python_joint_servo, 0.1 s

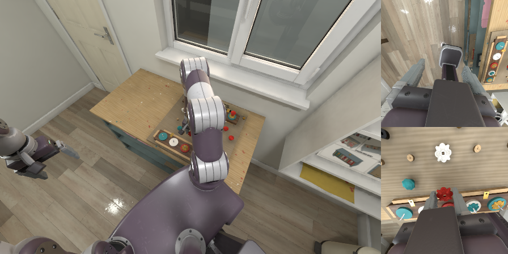R joints 33 37 36 102 -7 5 43, 327 -362 92, -1 -1 -100, -93 -37 1, 40. L joints -2 13 1 109 0 56 2, 415 177 395, 0 0 -100, 0 -100 0, 94. Torso joints 798. Base. Head -43 57. Camera -7 -48 880, 40 -37 -84, -68 -73 0
right.servo_j([0.569, 0.641, 0.631, 1.776, -0.121, 0.093, 0.745])
right.gripper.move(0.040)
left.servo_j([-0.034, 0.229, 0.025, 1.908, -0.002, 0.979, 0.034])
left.gripper.move(0.094)
torso.move(0.798)
base.move(0.000, 0.000, 0.000)
head.move(-0.745, 1.001)

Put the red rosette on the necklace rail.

right.servo_j([0.418, 0.678, 0.592, 1.738, -0.024, 0.132, 0.834])
right.gripper.move(0.034)
left.servo_j([-0.033, 0.229, 0.025, 1.908, 0.000, 0.980, 0.033])
